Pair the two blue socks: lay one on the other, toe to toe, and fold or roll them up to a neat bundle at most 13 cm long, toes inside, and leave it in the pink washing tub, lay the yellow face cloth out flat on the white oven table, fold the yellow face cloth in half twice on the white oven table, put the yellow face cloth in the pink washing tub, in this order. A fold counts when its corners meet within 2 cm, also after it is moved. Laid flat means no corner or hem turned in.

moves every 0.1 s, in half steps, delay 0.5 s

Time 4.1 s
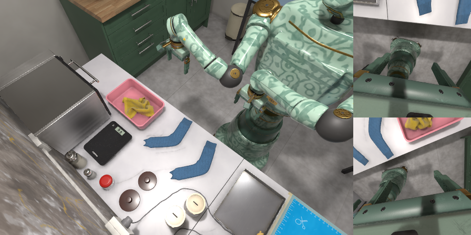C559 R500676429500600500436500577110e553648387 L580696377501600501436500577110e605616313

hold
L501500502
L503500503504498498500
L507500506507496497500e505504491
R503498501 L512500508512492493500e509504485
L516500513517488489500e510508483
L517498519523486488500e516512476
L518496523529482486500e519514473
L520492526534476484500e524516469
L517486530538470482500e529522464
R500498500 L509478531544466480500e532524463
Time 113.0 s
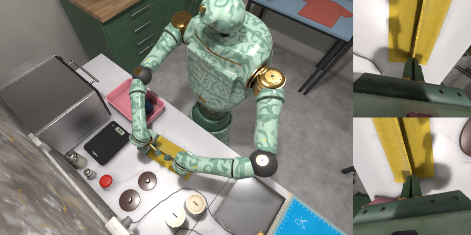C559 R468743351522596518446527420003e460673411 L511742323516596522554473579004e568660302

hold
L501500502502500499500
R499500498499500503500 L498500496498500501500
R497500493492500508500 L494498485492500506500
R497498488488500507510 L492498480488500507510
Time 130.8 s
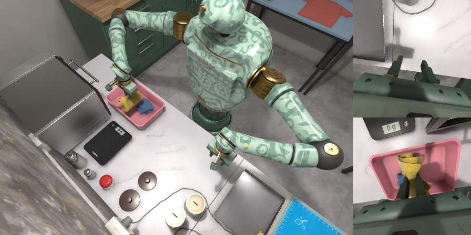C559 R434717416500600499425501566016e432648487 L541709321500600500430500571049e610642302

hold
hold
R500500500500502500500
hold
hold
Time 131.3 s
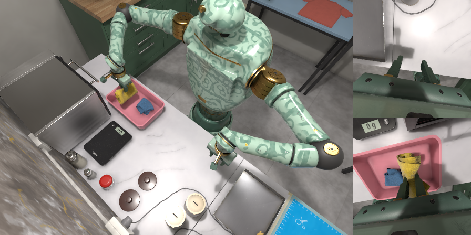C559 R428718426500600500426500568016e435649496 L541709321500600500430500571049e610642302

hold
R503498501
R503508501
R501532502
R501552502
R502562504
R502564504
R500560504498502501500
R495550509
R490538513
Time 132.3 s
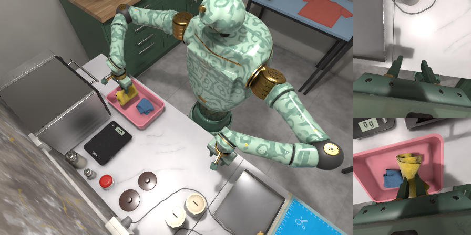C559 R428723426500600500427500568016e435650496 L541709321500600500430500571049e610642302

R485528515
R483524516
R485524515
R491526510
R497522503500502500504
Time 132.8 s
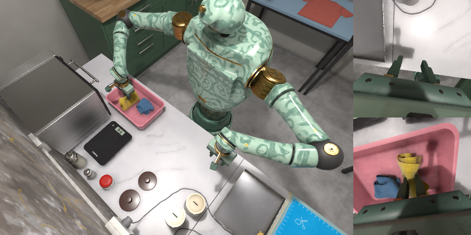C559 R427739428500600500427500568016e435657494 L541709321500600500430500571049e610642302

R500514500
R501508502500500500510
R501508502500498500503
R501508502500500500540
R503508501500500500540
